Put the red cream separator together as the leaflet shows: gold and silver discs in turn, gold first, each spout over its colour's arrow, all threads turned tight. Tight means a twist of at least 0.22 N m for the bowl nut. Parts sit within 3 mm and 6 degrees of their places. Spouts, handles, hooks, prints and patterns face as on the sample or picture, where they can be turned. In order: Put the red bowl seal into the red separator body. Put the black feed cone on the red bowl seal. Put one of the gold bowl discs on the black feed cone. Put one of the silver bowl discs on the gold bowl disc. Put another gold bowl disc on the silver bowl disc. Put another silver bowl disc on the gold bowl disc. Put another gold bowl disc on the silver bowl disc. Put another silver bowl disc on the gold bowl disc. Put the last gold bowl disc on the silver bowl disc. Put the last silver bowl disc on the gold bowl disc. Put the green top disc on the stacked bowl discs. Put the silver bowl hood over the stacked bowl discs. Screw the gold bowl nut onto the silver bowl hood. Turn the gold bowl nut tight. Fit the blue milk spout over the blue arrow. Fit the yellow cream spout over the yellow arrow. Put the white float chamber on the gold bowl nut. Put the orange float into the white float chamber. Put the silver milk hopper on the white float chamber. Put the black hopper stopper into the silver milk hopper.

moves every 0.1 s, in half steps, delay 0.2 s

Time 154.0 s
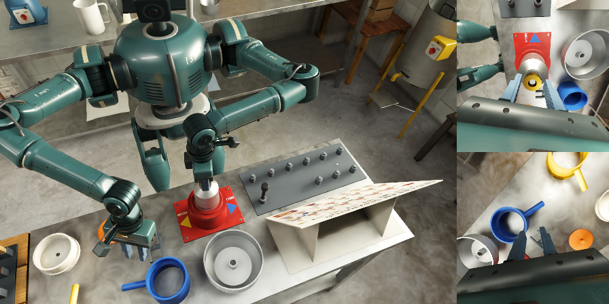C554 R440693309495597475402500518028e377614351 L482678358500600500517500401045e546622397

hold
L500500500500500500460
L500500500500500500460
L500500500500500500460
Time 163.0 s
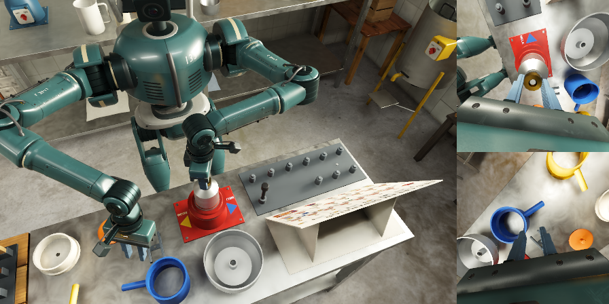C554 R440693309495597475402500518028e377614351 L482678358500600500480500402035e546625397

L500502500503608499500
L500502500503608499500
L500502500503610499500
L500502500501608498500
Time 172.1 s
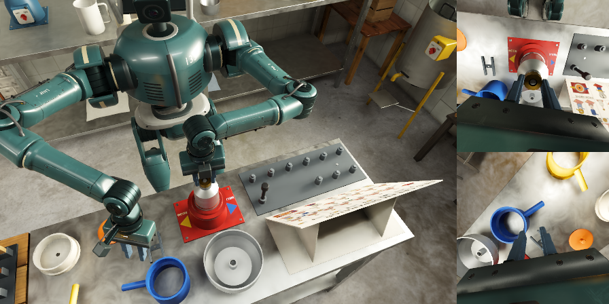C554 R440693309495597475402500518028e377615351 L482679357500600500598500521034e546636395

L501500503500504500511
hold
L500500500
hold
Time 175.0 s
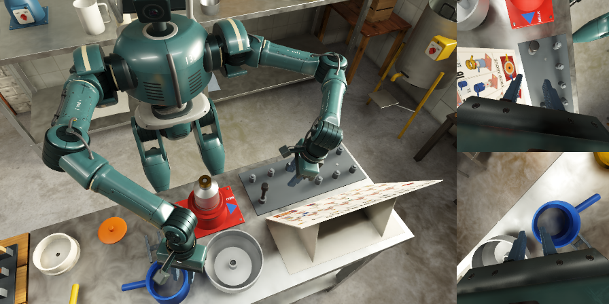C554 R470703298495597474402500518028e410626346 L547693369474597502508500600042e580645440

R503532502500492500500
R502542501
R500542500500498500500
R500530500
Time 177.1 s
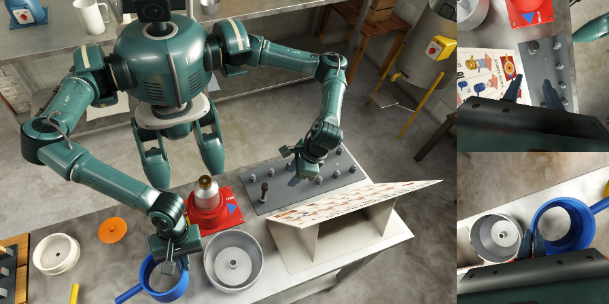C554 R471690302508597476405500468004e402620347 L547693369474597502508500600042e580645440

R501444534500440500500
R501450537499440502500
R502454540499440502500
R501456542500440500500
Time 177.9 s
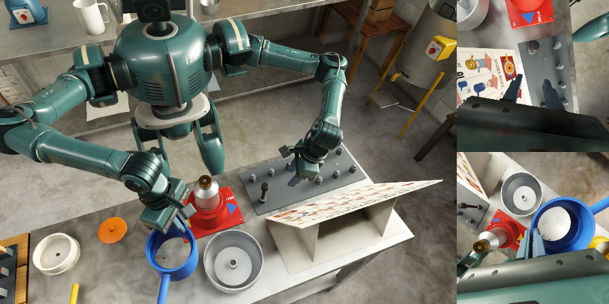C554 R472667319525597492469501405004e388614349 L547693369474597502508500600042e580644440

R499472545499440502500e498492503
R499474545500440500500
R499472548498438499500
R497476547498440499500
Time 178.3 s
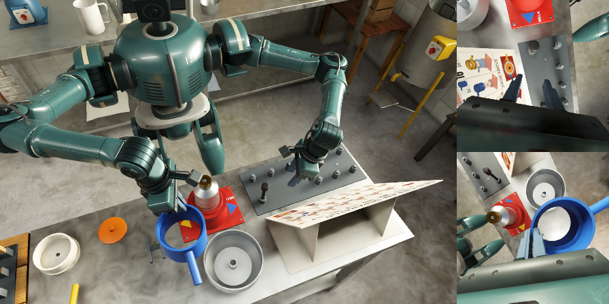C554 R472660329525597504515501401004e387614349 L547693369474597502508500600042e580644440

R496478548500440500500
R496480548500440500500
R497480547500440500500
R496484545500440500500e514494500
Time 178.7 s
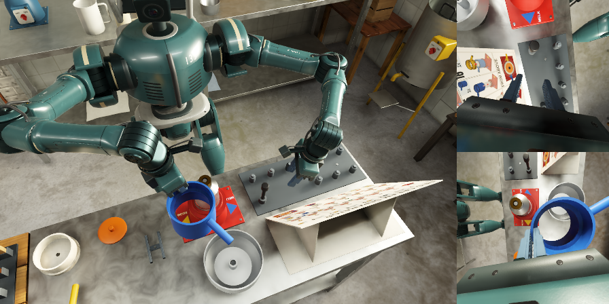C554 R471655341520597517563500422004e388614349 L547693369474597502508500600042e580644440

R495486543500440500500
R495490543500440500500
R496498541500440500500
R496510538498440499500
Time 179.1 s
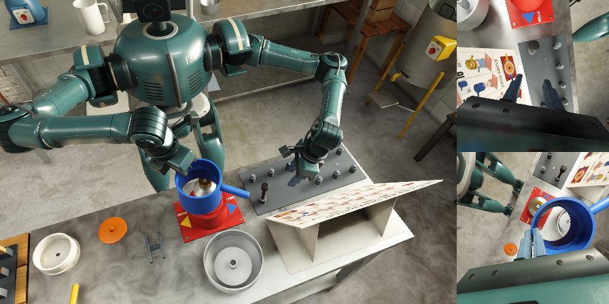C554 R470652350512597523589500453004e391613349 L547693369474597502508500600042e580644440

R496520531500444500500
R497528519500458500500
R498528511501476498500
R498518503501488498500
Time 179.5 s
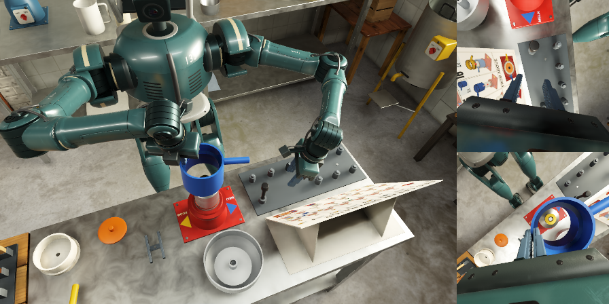C554 R469656358500597526600501499004e396617347 L547693369474597502508500600042e580644440

hold
hold
hold
R500510500e497498501
R502526501
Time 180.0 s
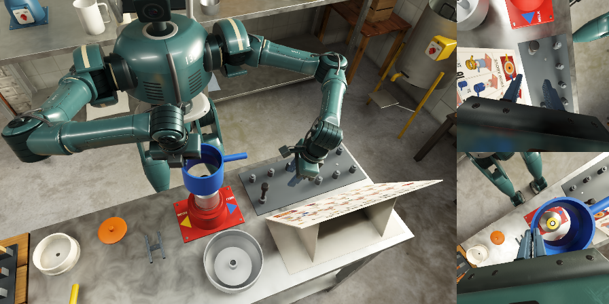C554 R469658358499596526600500504004e396619347 L547693369474597502508500600042e580644440

R503546499
R501564498
R501572498
R501574498498498499500
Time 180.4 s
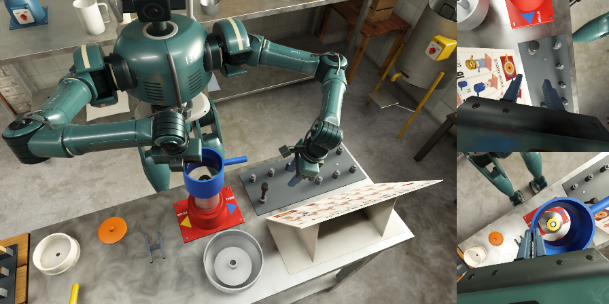C554 R469664358499596526600500504004e395621346 L547693369474597502508500600042e580644440

R503574499
R503570499e498528496
R501558498
R501540498
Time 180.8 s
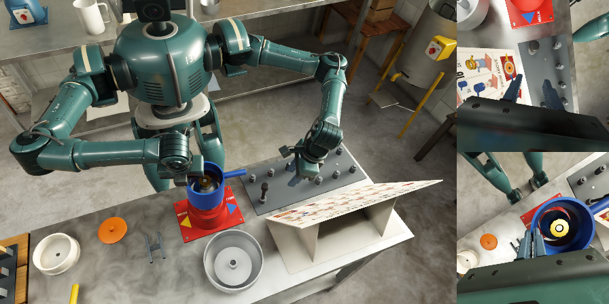C554 R469680358499597526600500505004e395629345 L547693369474597502508500600042e580644440

R500528500
R500520500
R500510500
hold
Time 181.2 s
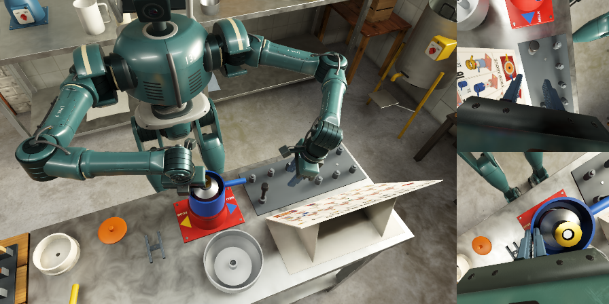C554 R469691358499597526600500505004e395633344 L547693369474597502508500600042e580644440

L500500500
hold
R500504500499500502510
hold
hold
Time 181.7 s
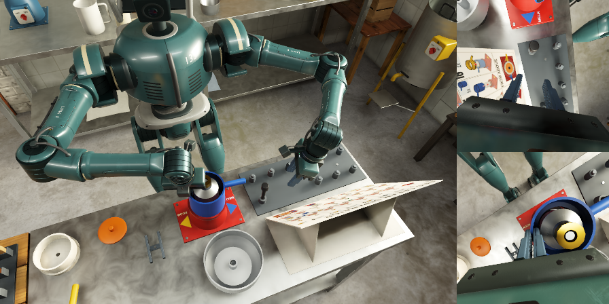C554 R469692358499597526600499505004e395634344 L547693369474597502508500600042e580644440

hold
R503498499
R503486499
R503472499
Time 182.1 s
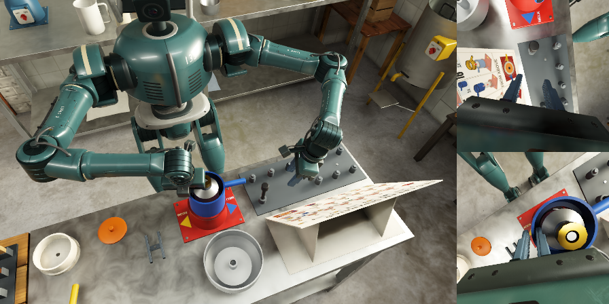C554 R469692358499597526600500505014e395634344 L547692369474597502508500600042e580644440

R501462496501504498500
R496464488501510498500
R476482467500526500500
R457502446500542500503
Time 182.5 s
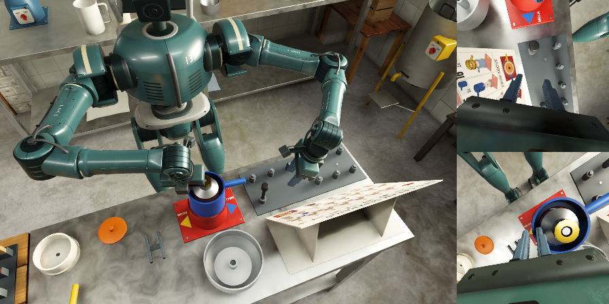C554 R469686357499597526600500503014e395632345 L547692369474597502508500600042e580644440

R443518435500552500500
R437526429498556499500e425506514
R435530425498558499500
R435530425500560500500
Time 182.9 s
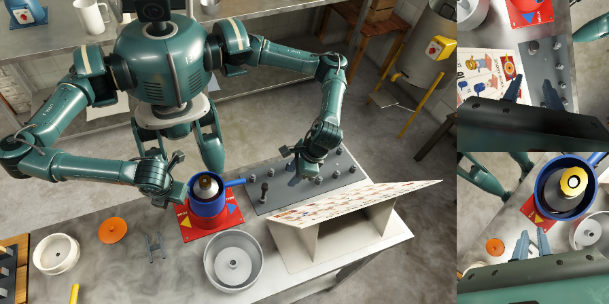C554 R459688345508597525595500470017e383632346 L547693369474597502508500600042e580644440

R433530424500560500500
R433530424500560500504
R435530425500560500500
R433530424500560500500
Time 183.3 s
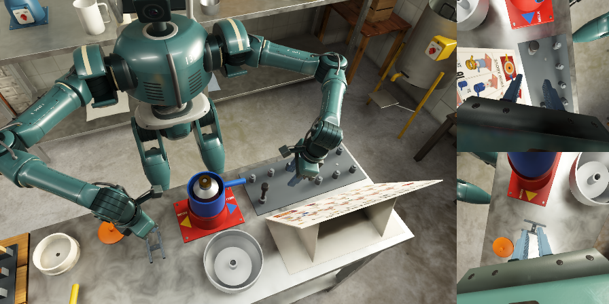C554 R442695326519596518568500426021e366636351 L547692369474597502508500600042e580645440

R433530424500558500500
R433530424499558502503e475504515
R433530424499558502500
R432528422500560500500
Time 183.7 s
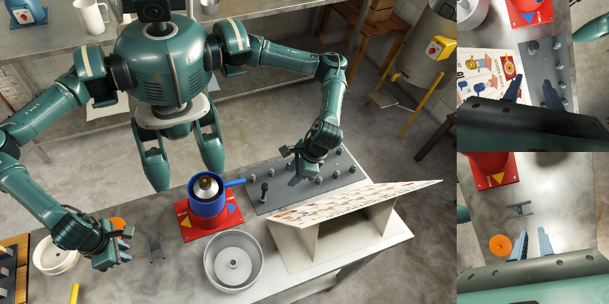C554 R427702309525597507528500404024e359638355 L547692369474597502508500600042e580644440

R430530421500560500500
R432530422498560499503
R436528427498556499500
R441524434499550502500
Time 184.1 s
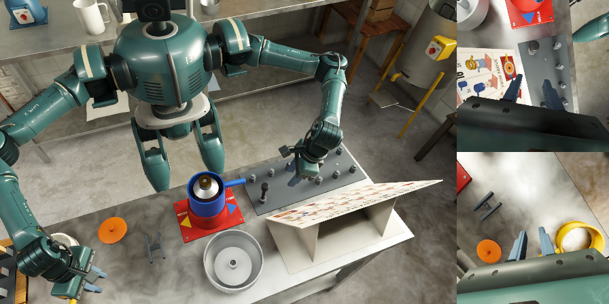C554 R414708294526597497487501401027e357640356 L547693369474597502508500600042e580644440

R456518451499538502500
R474512470500524500500
R487506487
hold
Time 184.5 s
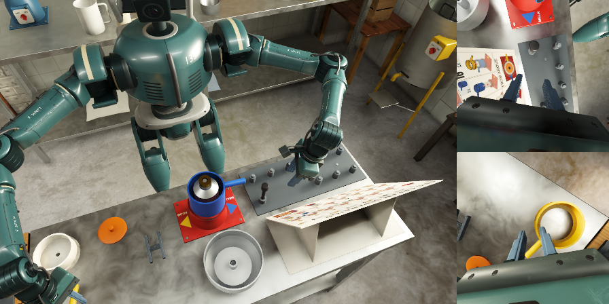C554 R402713281523597489455500411027e359643354 L547693369474597502508500600042e580644440

R503500499499500502500
hold
hold
R501510503500494500500
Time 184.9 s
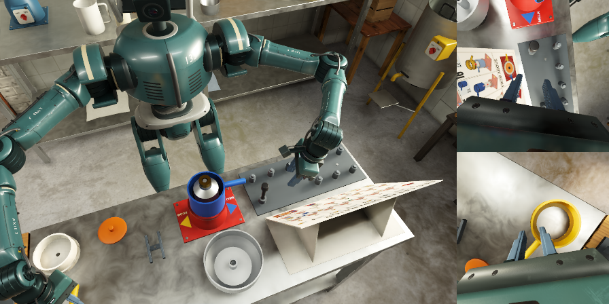C554 R401713280523597488452500412027e360644354 L547692369474597502508500600042e580644440

R502524504500490500500
R502538504
R502544501500496500500
R500536500
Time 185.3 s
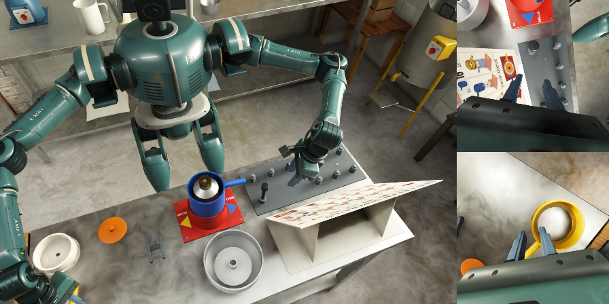C554 R402718281523597489456500410027e361646354 L547693369474597502508500600042e580644440

R500526500498500499472
R500514500
R500504500500500500500
hold
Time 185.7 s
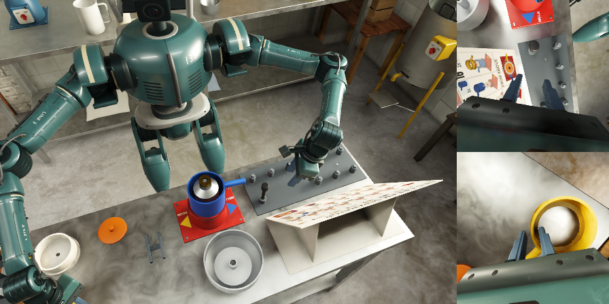C554 R402724281523597488457500410020e362649353 L547693369474597502508500600042e580644440

hold
R500500500
hold
hold
hold
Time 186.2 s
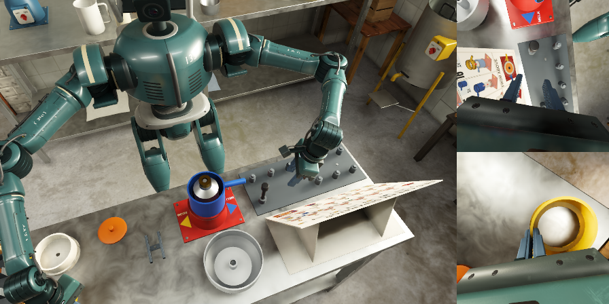C554 R402724281523597488457499410004e362649353 L547693369474597502508500600042e580644440

hold
R500488500
R501470503501496498500
R509442508500490500500e488466504
R515420520500482500500
R526414532500474500500
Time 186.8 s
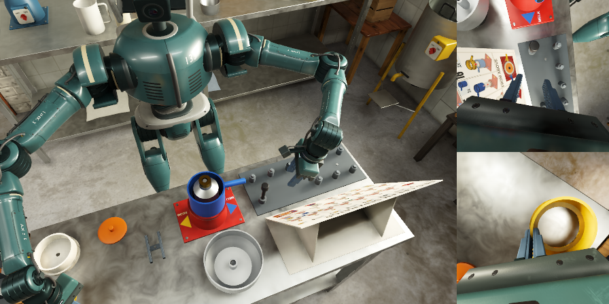C554 R402721281524596489458500409004e362648354 L547693369474597502508500600042e580644440

R534418542500470500500
R541424550500466500500
R545432555500464500500
R550440558500464500500
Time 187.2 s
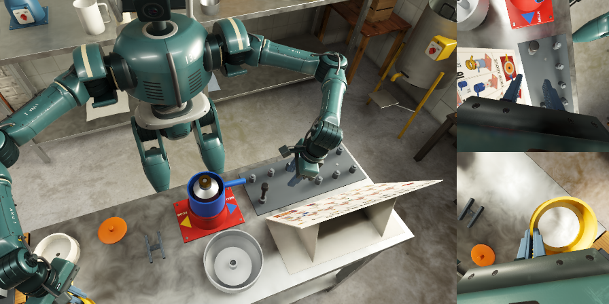C554 R407704287525596493475500403004e357639356 L547693369474597502508500600042e580644440

R550446558500464500500
R551450561500464500500
R551454561502466501500
R551458561502466501500
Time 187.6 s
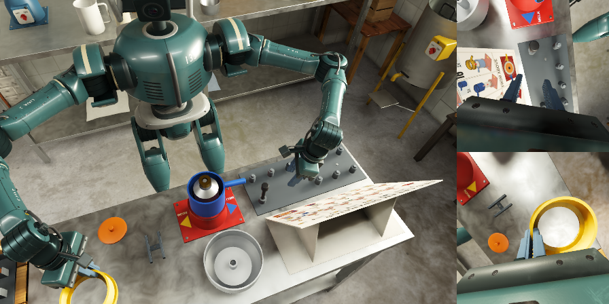C554 R418690300526597500503499400004e355634357 L547693369474597502508500600042e580644440

R551460561500464500500e513480495
R552462562501464498500e517480492
R552464562500464500500e521482490
R552464562500464500500e524480490
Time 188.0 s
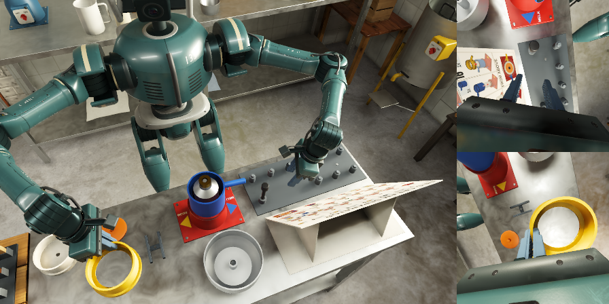C554 R429680314525597507529500404004e357631356 L547693369474597502508500600042e580644440

R553466565500464500500
R553468565500466500500
R552470562501466498500
R552472562501464498500
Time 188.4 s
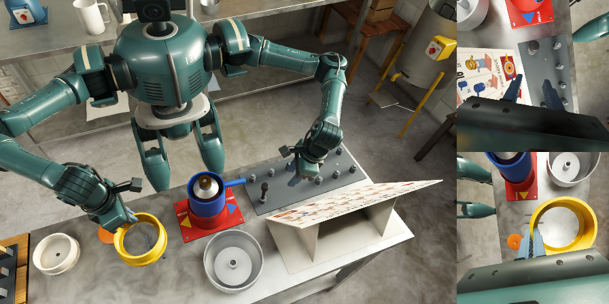C554 R441673328521597514555500416004e363627354 L547693369474597502508500600042e580644440

R552472562500466500500
R551474564500466500500
R549478562500464500500
R549484560500464500500
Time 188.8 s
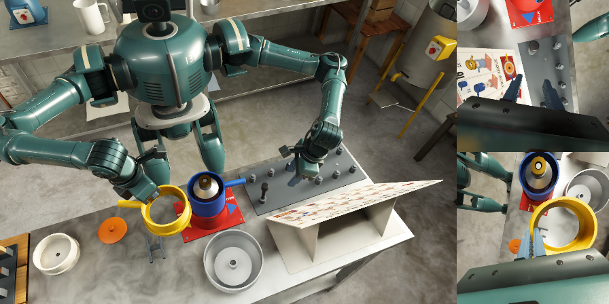C554 R453666342517597519575500434004e372623350 L547693369474597502508500600042e580644440

R549490560500466500500e554484491
R545504555500468500500e551490493
R539518546500470500500e546502493
R523526527501480498500e531510494
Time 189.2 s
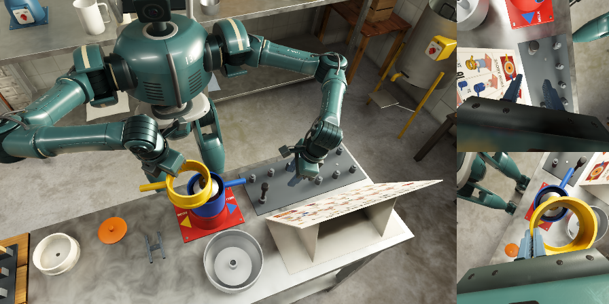C554 R465663357510597523592500460004e387620348 L547692369474597502508500600042e580644440

R509524511501490498500
R502516504
R502506501500498500500
hold
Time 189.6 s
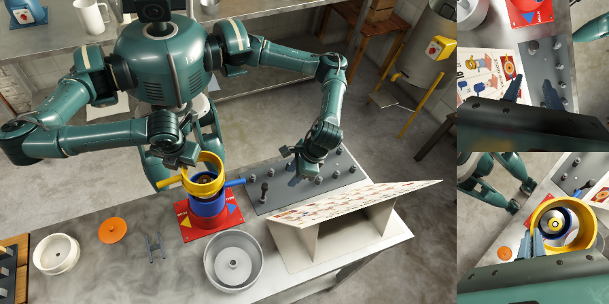C554 R469667362507597525596500472004e391621347 L547693369474597502508500600042e580645440

hold
R498508499498500499500
R499520497
R501538498499498497500
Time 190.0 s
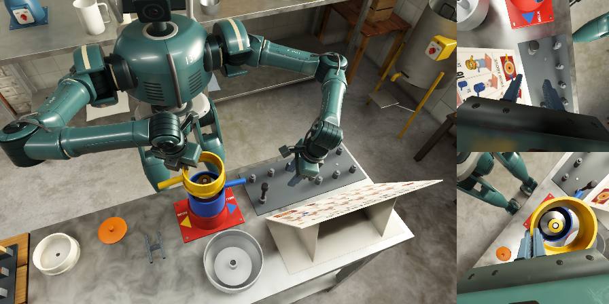C554 R470668363507597525596500473004e391622346 L547693369474597502508500600042e580644440

R503550499498496496500
R501546498
R501532498
R501524498
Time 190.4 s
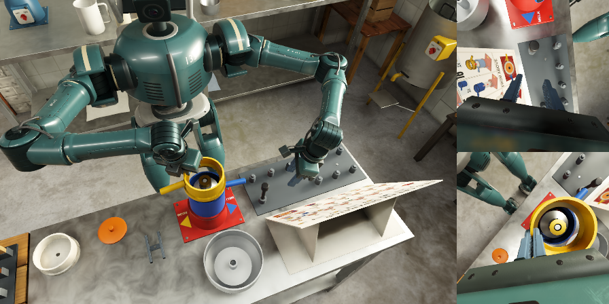C554 R470676362508597524597498475004e390626346 L547693369474597502508500600042e580645440

R500516500
R500508500
R500506500500500500500
hold
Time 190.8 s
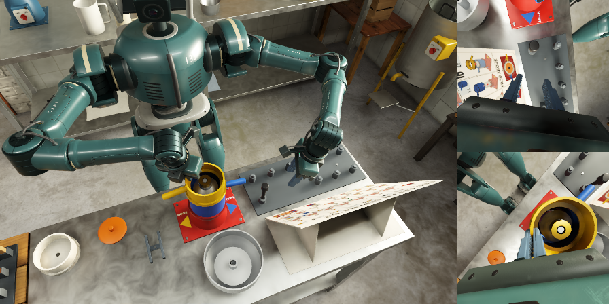C554 R470682362509597524597498475004e390629345 L547692369474597502508500600042e580644440

hold
R500506500500500500516
hold
hold
hold
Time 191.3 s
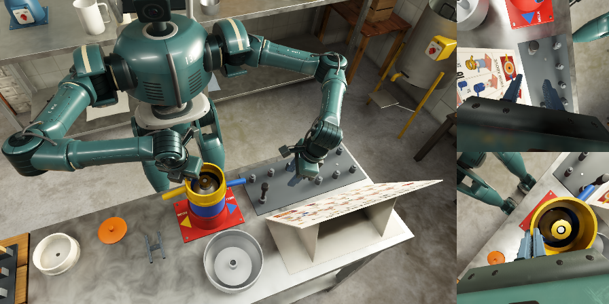C554 R470682362509597525597497475011e390630345 L547693369474597502508500600042e580645440

R500490500
R500478500
R498466499
R497454498
